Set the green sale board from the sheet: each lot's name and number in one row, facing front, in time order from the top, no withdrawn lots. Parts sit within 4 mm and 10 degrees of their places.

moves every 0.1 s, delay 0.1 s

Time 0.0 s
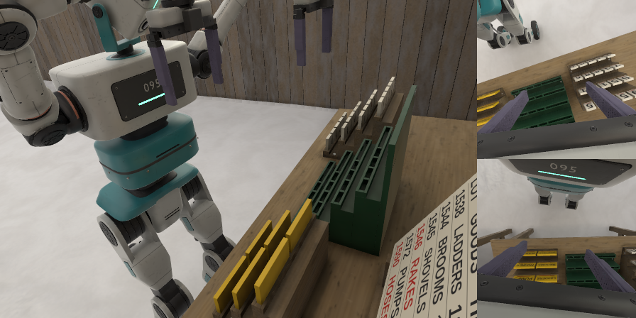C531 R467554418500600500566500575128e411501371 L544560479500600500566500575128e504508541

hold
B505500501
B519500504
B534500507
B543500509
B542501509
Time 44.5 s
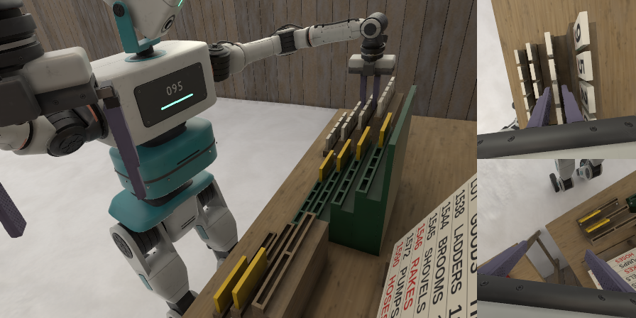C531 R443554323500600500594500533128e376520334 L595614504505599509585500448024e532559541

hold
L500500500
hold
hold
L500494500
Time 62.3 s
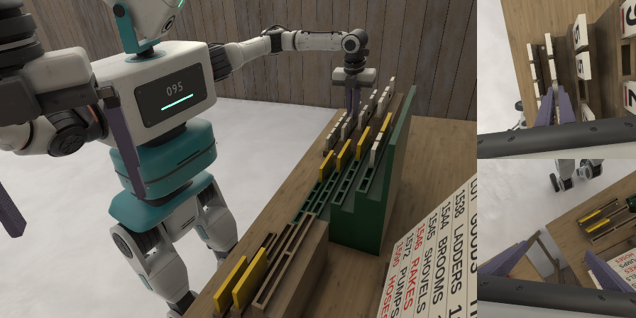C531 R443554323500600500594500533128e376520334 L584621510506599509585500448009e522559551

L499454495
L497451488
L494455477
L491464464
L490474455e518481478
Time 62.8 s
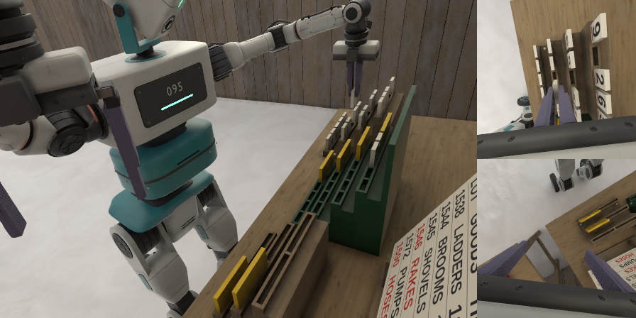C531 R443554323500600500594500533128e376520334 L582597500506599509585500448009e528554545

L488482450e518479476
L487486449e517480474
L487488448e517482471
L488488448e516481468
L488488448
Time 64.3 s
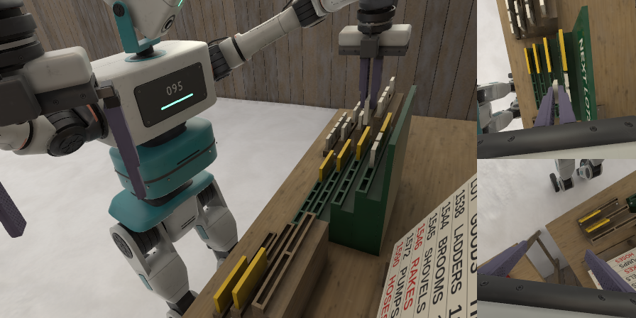C531 R443555323500600500594500533128e376520334 L562576415505599510585501448009e542527480

L490512457e491502461
L493528469
L496538483
L499539494
L501532499
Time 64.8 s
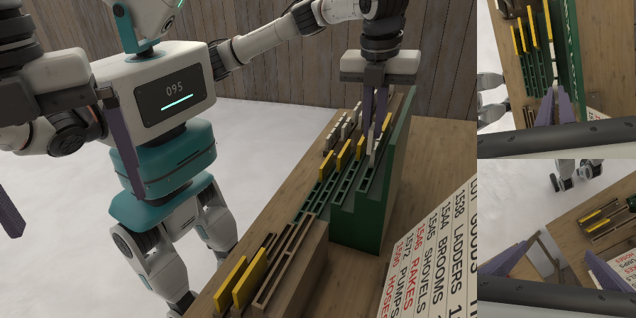C531 R443554323500600500594500533128e376520334 L559590401505599509585500448009e541533468

L500522500
L500512501
hold
hold
hold
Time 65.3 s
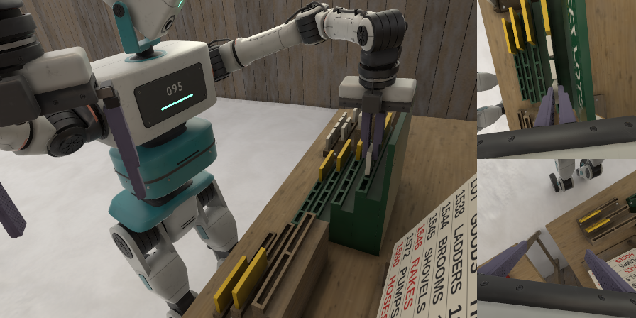C531 R443554323500600500594500533128e376520334 L559596401505599509585500448009e543536469

hold
L500500500
L500501500
L500503499
L500504500
L500505500
L500506500
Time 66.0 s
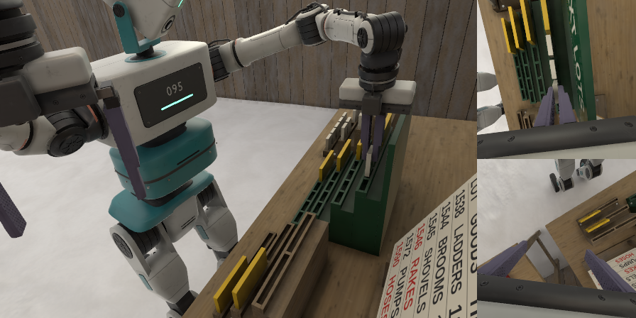C531 R443554323500600500594500533128e376520334 L559598401505599509585500448009e543536469

L501506500
L501506500
L500505500
L500505500
L500504500
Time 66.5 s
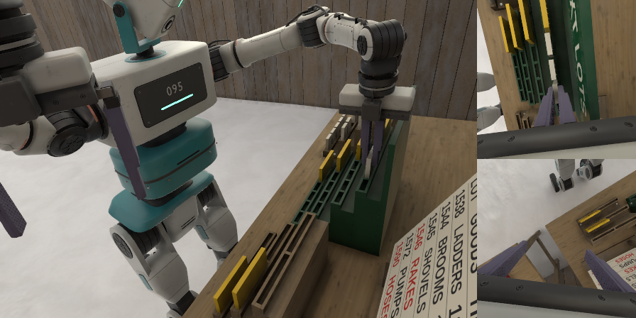C531 R443554323500600500594500533128e376520334 L559601401505599509585500448009e543538469

hold
hold
L500500500500500500515
hold
hold
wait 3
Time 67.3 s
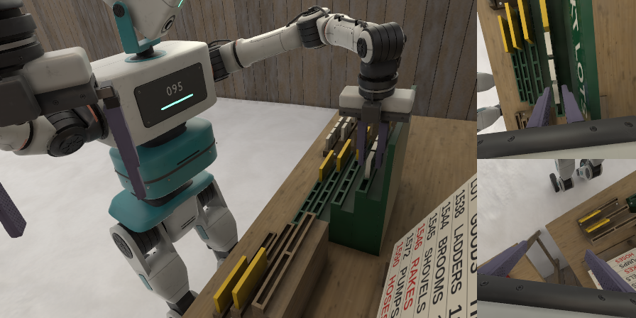C531 R443554323500600500594500533128e376520334 L559602401505599509585500448024e544538469

L500499500
L500493501
L501485503e498490503
L505476511e499486510
L510469521e501487518
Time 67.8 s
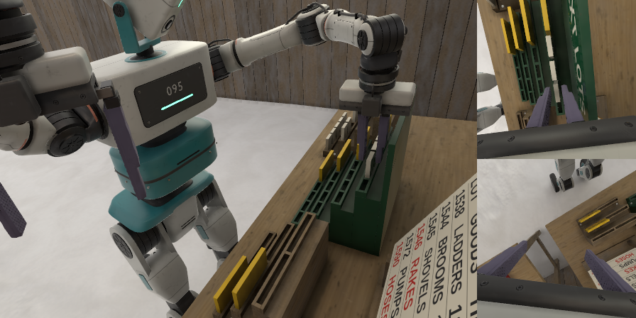C531 R443554323500600500594500533128e376520334 L560595403506599509585500448024e543535471

L516473534e504490529
L521481543e505493538
L523490548
L523495549
L523499549
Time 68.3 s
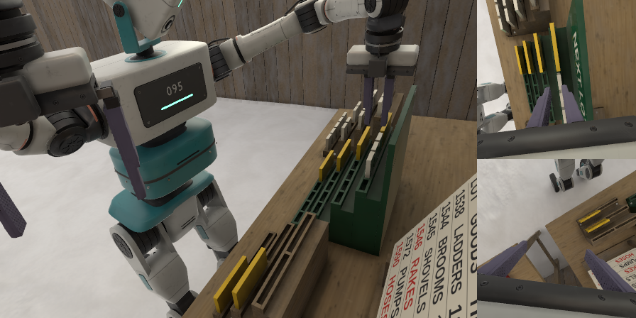C531 R443554323500600500594500533128e376520334 L572586428506599508585500448024e545533491

L523501549
L523502550e498506538
L523502549e496505536
L523503549e495508534
L523505549e495511531
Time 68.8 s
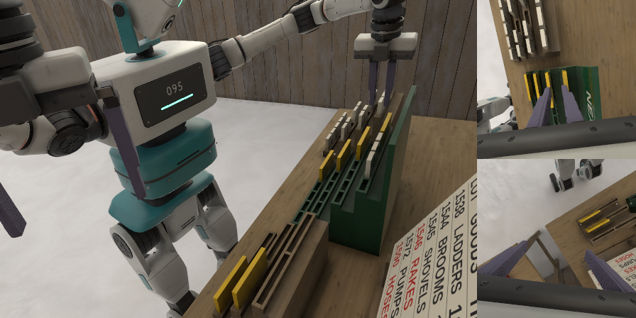C531 R443554323500600500594500533128e376520334 L583587453505600508585500448024e544537512

L523510548e494511528
L522516545e494511525
L517522536
L512526526
L507523514
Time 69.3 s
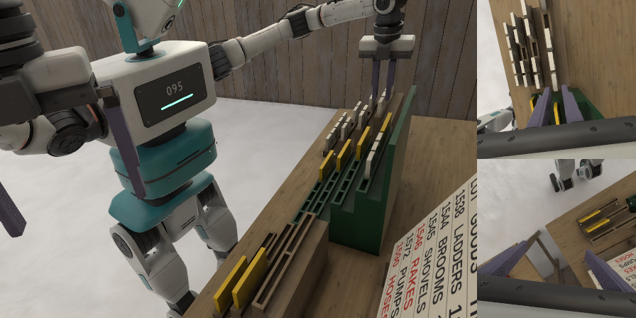C531 R443554323500600500594500533128e376520334 L593598475505599509585500448024e541544525

L503517505
L501508501
L500502500
hold
hold
L500500500500500500476
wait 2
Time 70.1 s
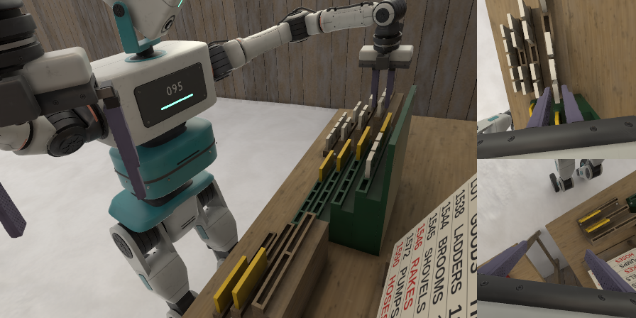C531 R443554323500600500594500533128e376520334 L594601476505599509585500448024e541545526

hold
hold
hold
L500497500
L500491500
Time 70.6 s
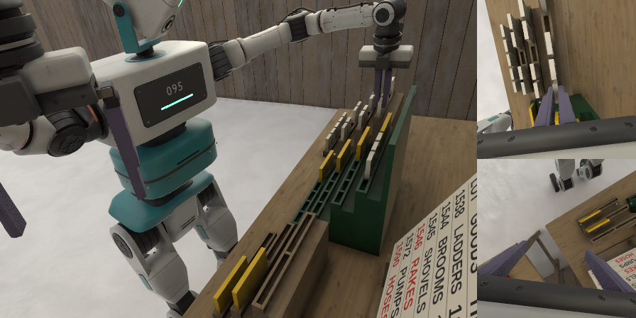C531 R443554323500600500594500533128e376520334 L594601476505599509585500448009e541545526

L500480499
L500468500
L498463496
L494467489
L489476478e502485485
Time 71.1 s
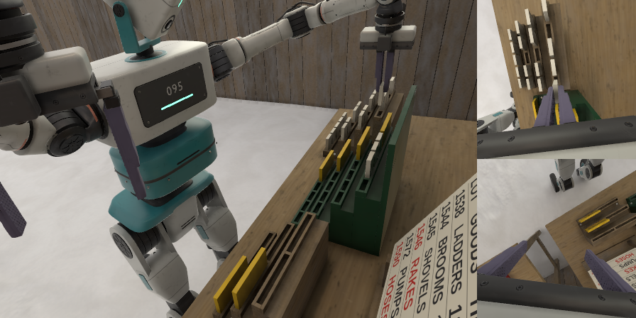C531 R443554323500600500594500533128e376520334 L592585474505599509585500448009e541540522

L483486465e504486480
L478492456e506489475
L477495453e506490472
L477496453e504490472
L477496453e503491470
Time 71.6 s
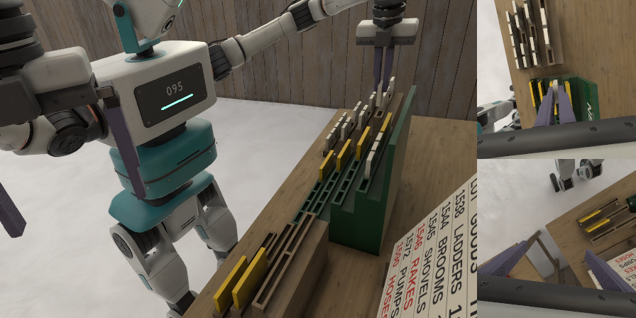C531 R443554323500600500594500533128e376520334 L582580451506599510585500448009e544534509

L477496453e502491467
L477496453e501491465
L477496453e499492464
L477496453e497492462
L477496453e494492461
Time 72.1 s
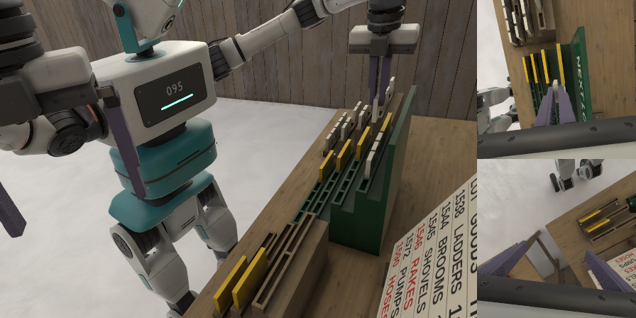C531 R443554323500600500594500533128e376520334 L569578425505599509585500448009e544529489

L477496453
L477496453
L477495453
L478498456
L480503460
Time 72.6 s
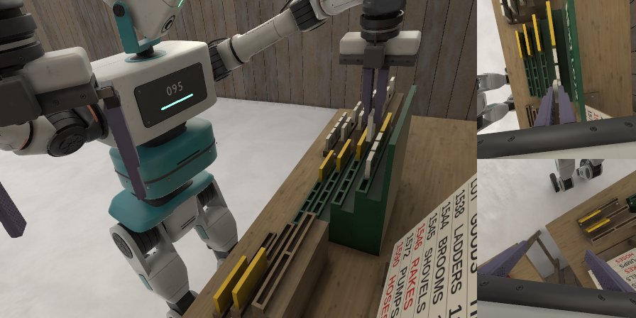C531 R443554323500600500594500533128e376520334 L557576399505599510585501448009e538527464

L485512469e488502474
L492525483
L497534493
L500536499
L500531500
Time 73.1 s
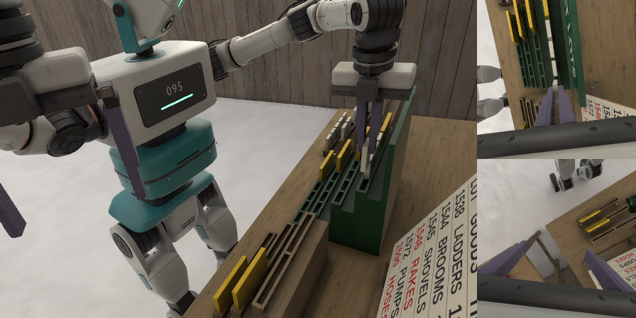C531 R443554323500600500594500533128e376520334 L553591390505599509585500448009e537532458

L500522500
L500513500
hold
hold
hold
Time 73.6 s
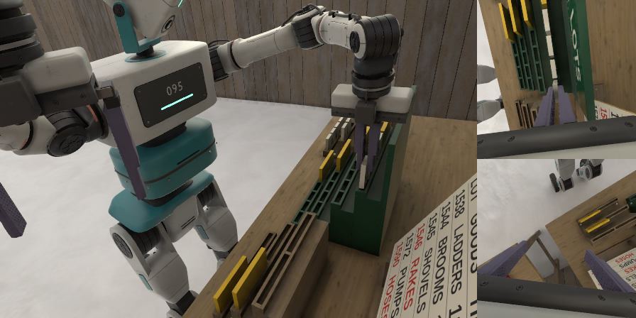C531 R443554323500600500594500533128e376520334 L552596390505599509585500448009e539536459

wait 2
L500500500
L501501500
L501503500
L500505500
L500506500
L500506500
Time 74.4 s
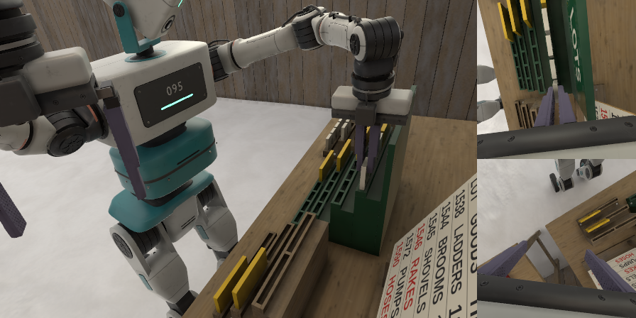C531 R443554323500600500594500533128e376520334 L553598390505599509585500448009e539537459

L500506500
L500506500
L500505500
hold
hold
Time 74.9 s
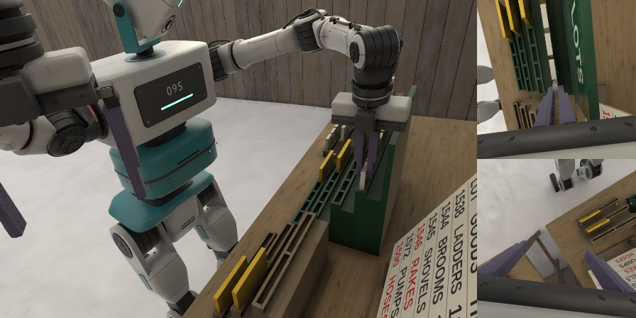C531 R443554323500600500594500533128e376520334 L553601390505599509585500448009e539538459

Le499496500
hold
hold
L500500500500500500515
hold
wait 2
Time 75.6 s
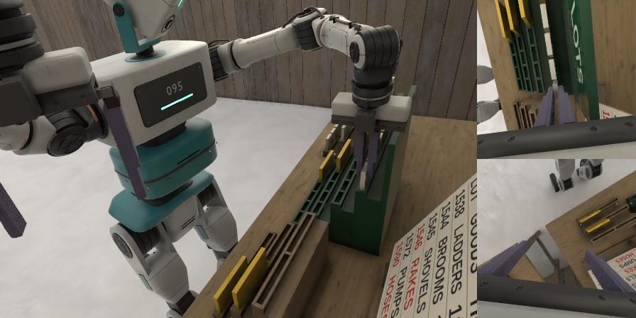C531 R443554323500600500594500533128e376520334 L553601390505599509585500448009e539537459

hold
hold
L500498501
L500491501
L500482502
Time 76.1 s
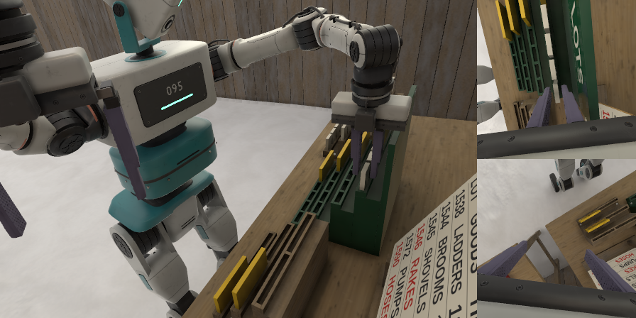C531 R443554323500600500594500533128e376520334 L553599391505599509585500448024e539536459

L502474506
L505473516
L510484531
L515496543e514496542
L517504548e514500547
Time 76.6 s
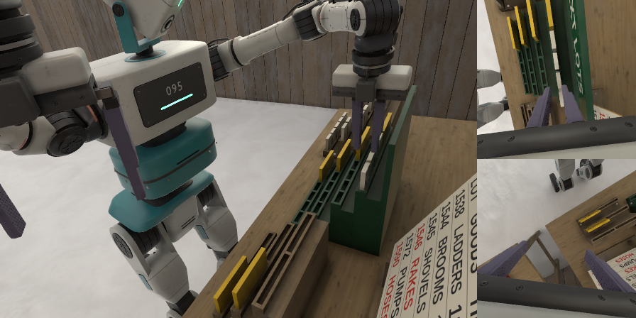C531 R443555323500600500594500533128e376520334 L557589403506599509585500448024e542532471

L516507550e512504548
L516508550e509507548
L517509550e505507546
L517509550
L516508550
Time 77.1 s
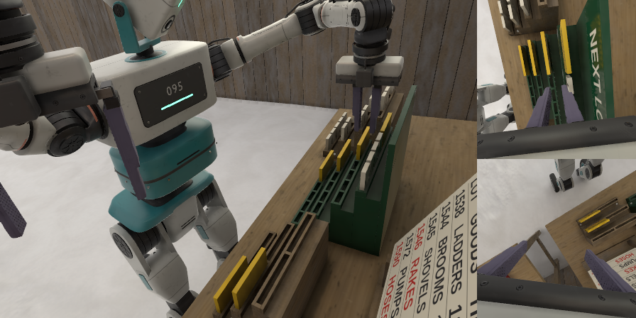C531 R443555323500600500594500533128e376520334 L566594431506599508585499448024e546536498

L516508550
L517508549
L517509549
L517509549e490511537
L517508550e488510535
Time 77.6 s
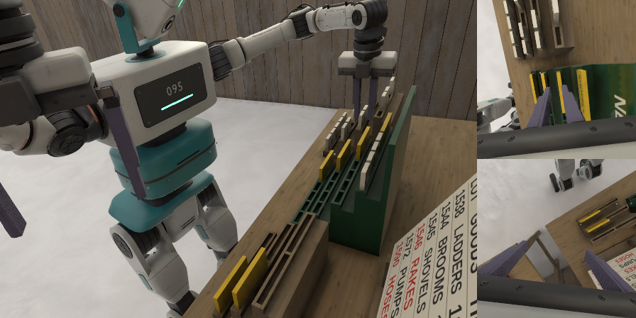C531 R443554323500600500594500533128e376520334 L575598458505600508585500448024e542543521

L516509549e487512533
L516513548e486514531
L514519542
L510525529
L505526516
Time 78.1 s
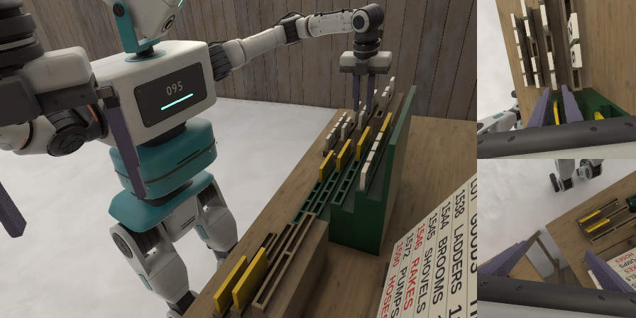C531 R443554323500600500594500533128e376520334 L582607481505600508585500448024e535550536

L502521507
L500513501
L500506500
hold
hold
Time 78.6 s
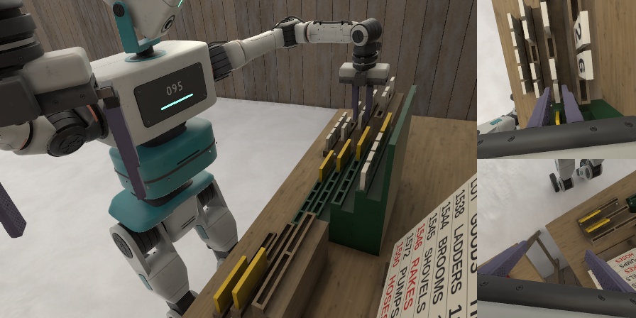C531 R443554323500600500594500533128e376520334 L582614483505599509585500448024e534552538

L500500500500500500476
hold
hold
hold
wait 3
L500494500
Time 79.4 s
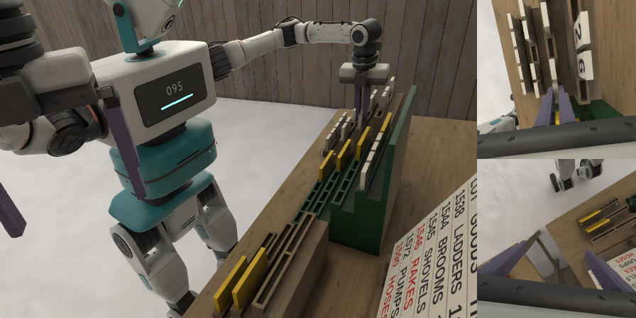C531 R443554323500600500594500533128e376520334 L582614483505599509585500448009e534552538

L500486500
L500472499
L500460498
L496459490
L491465478e508482483
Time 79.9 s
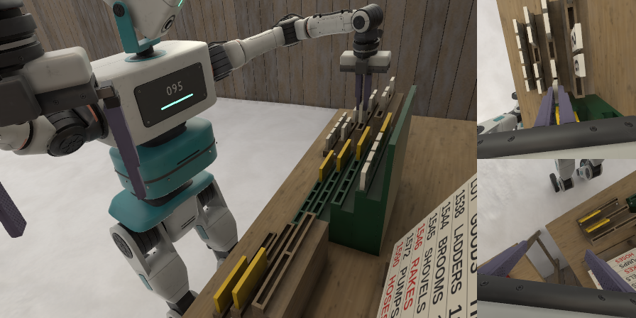C531 R443554323500600500594500533128e376520334 L582600482506599508585500448009e536548535

L485476464
L481486455
L479493450
L479496449
L479496449
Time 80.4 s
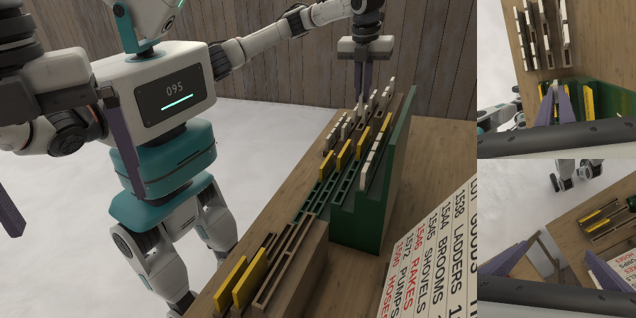C531 R443554323500600500594500533128e376520334 L572590457506599510585500448009e542540519

L479496450e508486462
L480498450e506487460
L480501451e504490461
L484514462e503498470
L490527475
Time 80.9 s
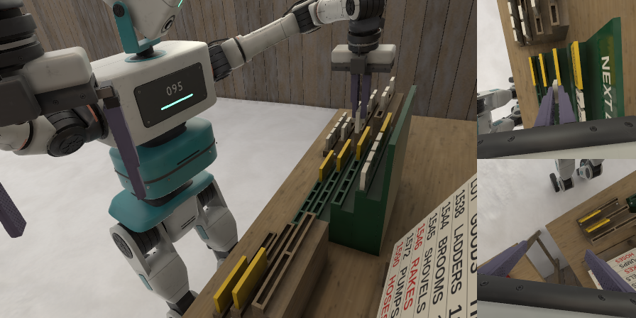C531 R443554323500600500594500533128e376520334 L562590433506599509585500448009e546534498

L495536488
L498538496
L500530500
L500519501
L500510500
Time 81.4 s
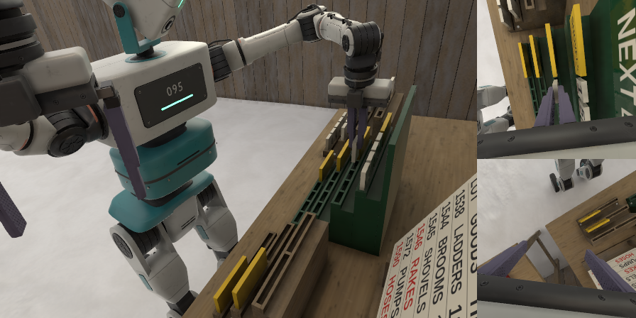C531 R443554323500600500594500533128e376520334 L560607428505599509585500448009e548541497

hold
hold
hold
L501500500
L501502500
L500503500
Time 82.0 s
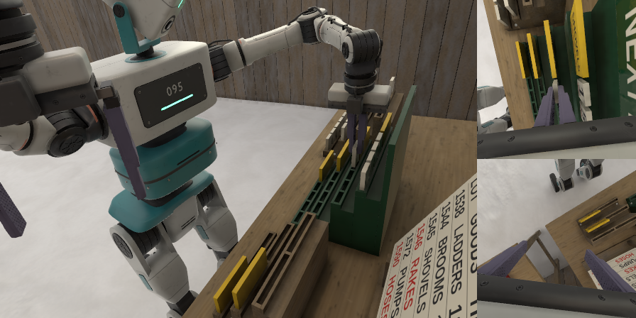C531 R443554323500600500594500533128e376520334 L561609428505599509585500448009e548542497

L500505500
L500506501
L500506501
L500505500
L500505500
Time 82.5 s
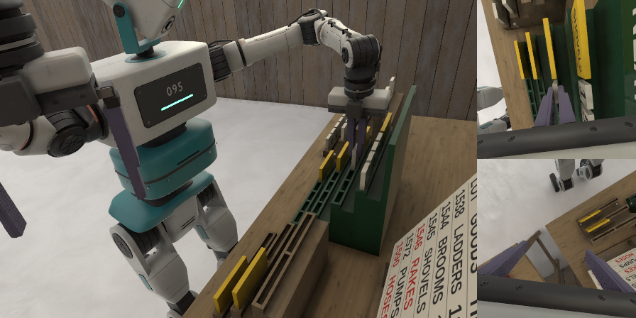C531 R443554323500600500594500533128e376520334 L561612428505599509585500448009e548543497

L500505500
L500504500e500499499
L500502500e500498499
Le500499499
hold
